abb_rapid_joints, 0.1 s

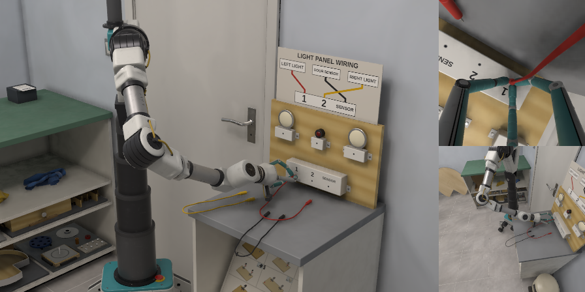R joints 5 56 -45 96 6 10 -53, 587 -228 54, 73 61 -33, -64 77 0, 6, tips 0 -12 198, 8 7 198, -4 4 196. Torso joints 496. Base. Camera 100 -2185 927, 10 93 -35, 99 -11 0
MoveAbsJ [4.8,56.5,-44.5,96.4,6.2,10.4,-52.7], vmax, fine, tool0;
g_MoveTo 5.9;
Set_thumb [0.0,-12.2,198.1];
Set_index [7.6,6.9,198.1];
Set_middle [-4.0,3.9,196.2];
Set_torso [496.0];
Set_base [0.0,0.0,0.0];

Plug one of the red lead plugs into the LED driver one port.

MoveAbsJ [5.5,56.3,-45.2,96.0,6.3,10.6,-52.5], vmax, fine, tool0;
g_MoveTo 0.0;
Set_thumb [0.0,-4.2,196.1];
Set_index [-0.4,-2.1,194.1];
Set_middle [1.0,0.9,195.2];
